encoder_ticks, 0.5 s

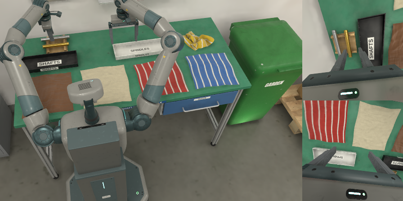R joints 153 32 -126 85 -41 100 -139, 529 -243 1107, 0 0 -100, 0 100 0, 128. L joints 131 16 -125 58 -53 85 -58, 754 177 1015, 20 0 -98, -98 0 -20, 46. Torso joints 445. Base. Camera -721 -50 2195, 58 -18 -80, -23 -97 5
3784,2407,616,3019,1581,3181,465,128,3536,2231,624,2709,1448,3011,1384,46,445,0,0,2048

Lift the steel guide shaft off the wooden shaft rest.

3784,2407,616,3017,1582,3182,465,128,3427,2173,626,2552,1385,2918,1319,46,444,0,0,2048
